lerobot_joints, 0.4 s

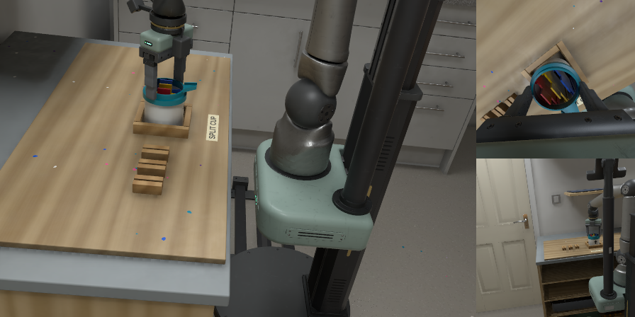R joints -35 -7 -17 120 -2 67 51, 363 95 99, 0 0 -100, -52 -85 0, 78. Torso joints 336. Camera 267 1041 569, -6 -83 -55, -99 0 12
{"j1.pos": -35.3, "j2.pos": -7.4, "j3.pos": -17.1, "j4.pos": 120.1, "j5.pos": -2.5, "j6.pos": 66.9, "j7.pos": 50.6, "grip.pos": 71, "t1.pos": 336.3}

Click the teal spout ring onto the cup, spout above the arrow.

{"j1.pos": -35.1, "j2.pos": -7.8, "j3.pos": -16.9, "j4.pos": 119.3, "j5.pos": -2.5, "j6.pos": 68.2, "j7.pos": 50.3, "grip.pos": 62, "t1.pos": 336.0}
